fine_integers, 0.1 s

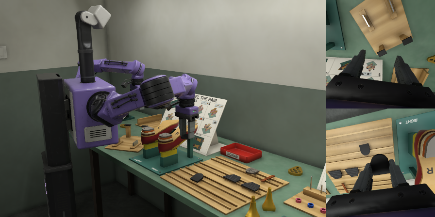R 401 -253 189, 0 -1 -100, -25 97 -1, 39. L 360 260 210, 0 0 -100, -14 99 0, 68. Base. Camera -201 -1442 621, 37 90 -23, 92 -39 -3
40103,-25261,18949,-4002,31132,-157,3944,35997,25979,21037,2205,-31329,-67,6799,0,0,0

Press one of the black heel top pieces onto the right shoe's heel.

37462,-17900,20123,-4141,31145,34,2956,36006,25990,21057,2206,-31333,-49,6799,2,1,0
